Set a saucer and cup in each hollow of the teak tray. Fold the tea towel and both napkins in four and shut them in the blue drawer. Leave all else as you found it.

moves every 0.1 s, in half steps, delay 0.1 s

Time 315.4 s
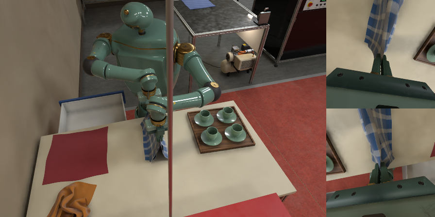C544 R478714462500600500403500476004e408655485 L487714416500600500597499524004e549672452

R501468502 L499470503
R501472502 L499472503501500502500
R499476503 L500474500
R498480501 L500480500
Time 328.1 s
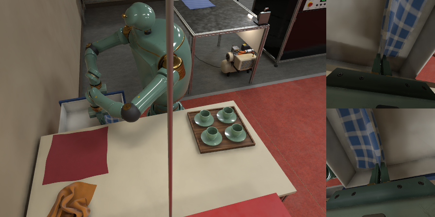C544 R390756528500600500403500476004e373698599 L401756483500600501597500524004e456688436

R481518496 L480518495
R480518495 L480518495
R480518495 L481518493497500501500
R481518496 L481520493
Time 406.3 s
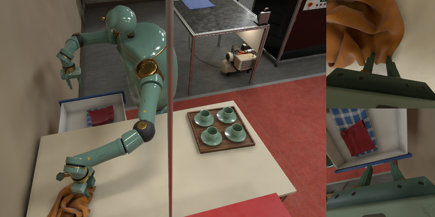C544 R359722526500600499403500476048e354679598 L409746370500600500519500598032e474680401

hold
L502504501500500500492
hold
L502506501
hold
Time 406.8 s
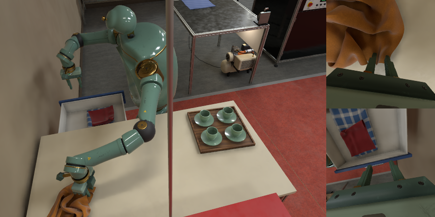C544 R359722526500600499403500476048e354679598 L409746370499600500519501598024e475680400

L502506501501500498493
hold
hold
L502504501
L502504501500500500494
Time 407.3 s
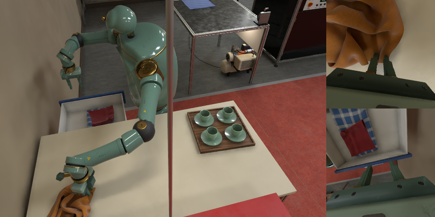C544 R359722526500600499403500476048e354679598 L409746370500600500519500598017e474680401

L502506501
hold
hold
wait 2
L502506501502500501494
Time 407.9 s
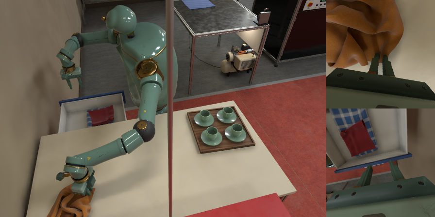C544 R359722526500600499403500476048e354679598 L409746370500600500519501598012e474680401

L502506501500500500494
hold
hold
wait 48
L503500503
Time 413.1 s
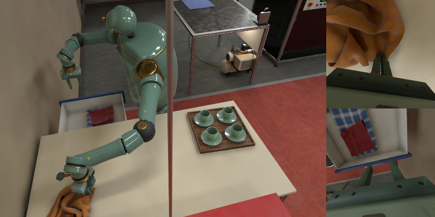C544 R359722526500600499403500476048e354679598 L409746370500600499519501598004e475680401

L503494508
L504486511502500501495
L505478513
L504478515
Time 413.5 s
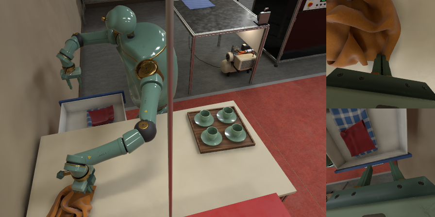C544 R359722526500600499403500476048e354679598 L409744371499600500519500598002e476679400

L505480518
L504482526
L505482535501500498500
L505486544
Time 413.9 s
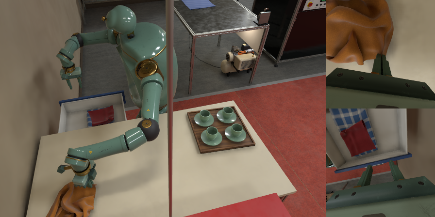C544 R359722526500600499403500476048e354679598 L410740376499600500519500598002e479677400

L505492548
L507494551
L506494553
L506494553
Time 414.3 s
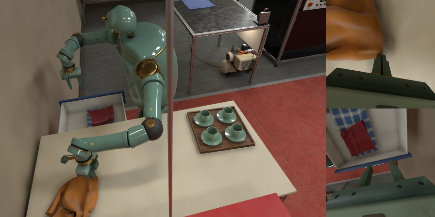C544 R359722526500600499403500476048e354679598 L411738386500600500519500598002e483676400

L506496553
L506496553
L504494552
L504494552
